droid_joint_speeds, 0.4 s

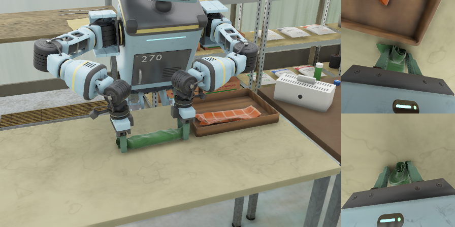R joints 126 47 -108 98 92 -76 -45, 536 -270 15, 0 1 -100, -100 -7 0, 49. L joints 115 5 -92 78 85 -86 -13, 521 -36 16, 0 -1 -100, 100 6 0, 46. Torso joints 351. Base. Camera 1639 -415 757, -84 25 -49, 28 96 0

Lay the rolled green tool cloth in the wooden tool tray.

[0.00, -0.01, 0.00, 0.01, 0.00, 0.00, 0.02, 0.90, 0.04, -0.02, -0.06, -0.02, 0.05, 0.04, 0.01, 0.91, -0.001, 0.000, 0.000, 0.000]
